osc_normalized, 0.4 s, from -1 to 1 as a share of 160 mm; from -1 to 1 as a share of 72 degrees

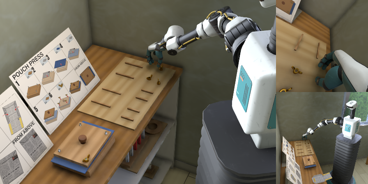R 179 -786 844, 0 0 -100, 64 -77 0, 28, tips 15 25 124, 24 68 126, 7 68 125, -10 40 66, -21 39 60. Base. Camera 477 822 2001, -10 -77 -63, -99 14 -1

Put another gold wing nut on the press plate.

[0.000, -0.008, -0.007, 0.000, 0.000, 0.000, 0.42, 0.000, 0.000, 0.000, 0.000, 0.000, 0.000, 0.000, 0.000, 0.000, 0.000, 0.000, 0.000, 0.000, 0.000, 0.000, 0.182, -0.018, -0.064]
